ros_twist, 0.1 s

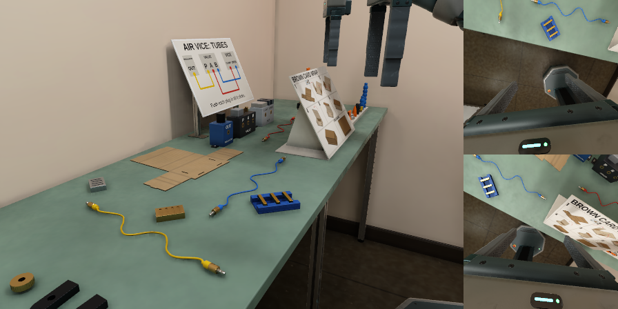R 504 -137 319, 0 0 -100, 0 -100 0, 128. L 454 259 322, 0 0 -100, 0 -100 0, 128. Base. Camera 607 920 392, 17 -93 -33, -98 -17 -2

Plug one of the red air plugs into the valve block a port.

right_twist: {linear: {x: -0.004, y: 0.008, z: 0.002}, angular: {x: 0.00, y: 0.00, z: 0.00}}
right_gripper: {position: 0.128}
left_twist: {linear: {x: -0.004, y: 0.008, z: 0.000}, angular: {x: 0.00, y: 0.00, z: 0.00}}
left_gripper: {position: 0.128}
cmd_vel: {linear: {x: 0.010, y: -0.016}, angular: {z: -0.03}}
